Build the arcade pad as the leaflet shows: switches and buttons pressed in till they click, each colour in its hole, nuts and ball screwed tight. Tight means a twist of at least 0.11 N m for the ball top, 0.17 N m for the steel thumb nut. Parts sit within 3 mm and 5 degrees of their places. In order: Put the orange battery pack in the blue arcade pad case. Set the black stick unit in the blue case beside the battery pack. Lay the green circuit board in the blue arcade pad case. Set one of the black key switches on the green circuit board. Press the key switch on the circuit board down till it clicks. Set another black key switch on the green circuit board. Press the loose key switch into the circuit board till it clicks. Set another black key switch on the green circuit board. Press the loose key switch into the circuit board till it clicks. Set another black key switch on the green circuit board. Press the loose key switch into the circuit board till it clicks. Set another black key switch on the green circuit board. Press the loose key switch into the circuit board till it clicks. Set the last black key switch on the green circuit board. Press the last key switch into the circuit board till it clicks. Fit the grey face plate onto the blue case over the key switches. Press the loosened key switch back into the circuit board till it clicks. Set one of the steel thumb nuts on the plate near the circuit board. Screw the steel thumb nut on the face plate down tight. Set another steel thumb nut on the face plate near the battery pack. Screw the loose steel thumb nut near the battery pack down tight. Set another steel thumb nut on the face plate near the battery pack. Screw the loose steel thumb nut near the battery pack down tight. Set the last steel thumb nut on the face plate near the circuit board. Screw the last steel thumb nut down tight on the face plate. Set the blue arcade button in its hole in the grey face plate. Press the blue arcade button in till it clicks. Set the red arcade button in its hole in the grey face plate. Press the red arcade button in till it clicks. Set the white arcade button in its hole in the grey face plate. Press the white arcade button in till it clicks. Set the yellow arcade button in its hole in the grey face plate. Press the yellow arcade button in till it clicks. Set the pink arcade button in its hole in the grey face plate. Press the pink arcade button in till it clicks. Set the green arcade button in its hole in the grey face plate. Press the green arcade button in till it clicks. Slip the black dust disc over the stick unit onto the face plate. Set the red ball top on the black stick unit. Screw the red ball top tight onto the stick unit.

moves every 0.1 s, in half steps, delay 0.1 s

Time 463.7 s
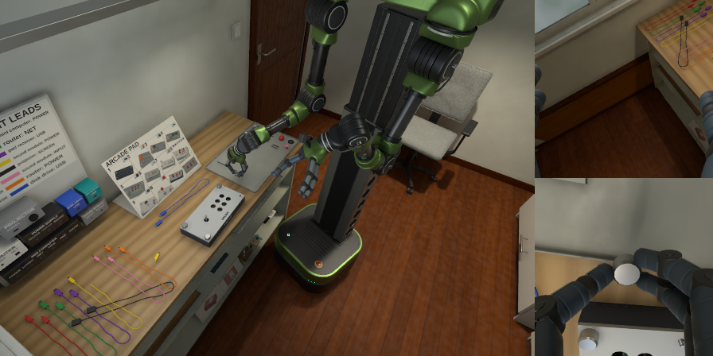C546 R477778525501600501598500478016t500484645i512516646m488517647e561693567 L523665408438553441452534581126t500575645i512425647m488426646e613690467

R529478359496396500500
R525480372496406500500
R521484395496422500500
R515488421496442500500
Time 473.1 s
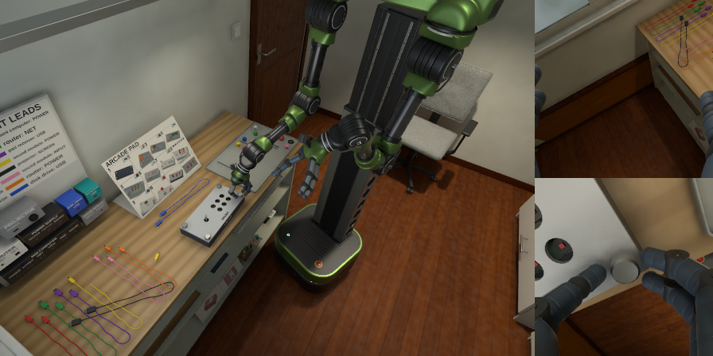C546 R483779494500600500580500560029t500476646i512522647m488522647e555693561 L523665408438553441452534581126t500575645i512425647m488426646e613690467

hold
hold
R501498503500504500500t500504500i500497500m500496500
R501500503500506500500t500505500i500495500m500494500
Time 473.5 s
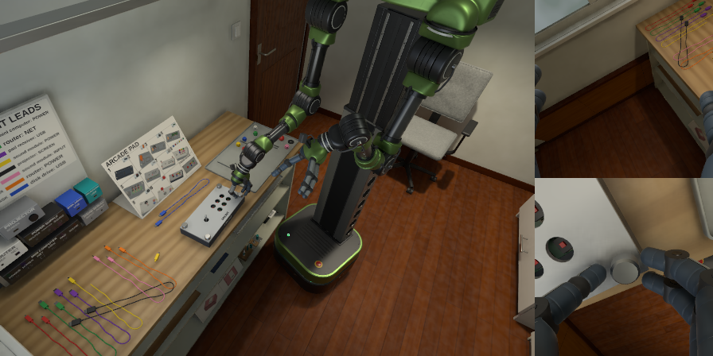C546 R483779494500600500579500561029t500476646i512522647m488522647e555693562 L523665408438553441452534581126t500575645i512425647m488426646e613690467

R501500503500512500500t500505500
R502498501500516500500t500504500i500495500m500495500
R502498501500532500500t500504499i500498500m500497499
R502498501500548500500t500509496i500495498m500493497
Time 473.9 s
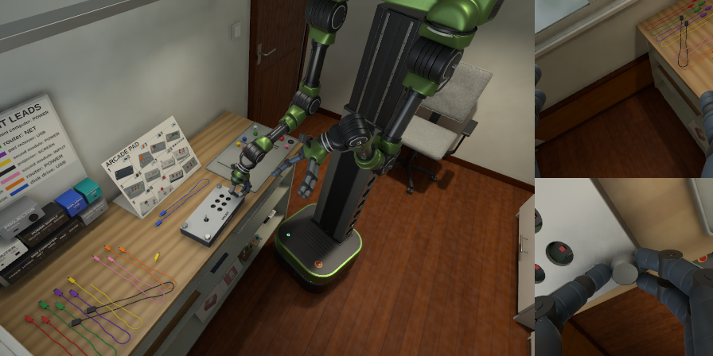C546 R483779494500600500583500555019t500481646i512517647m488517647e555693562 L523665408438553441452534581126t500575645i512425647m488426646e613690467

R501500503500574500500t500515493i500491496m500490495
R501500503500598500500t500513495m500492497
R503498504500622500500t500514494i500491497m500492497
R503498504502638501500t500514494m500491497
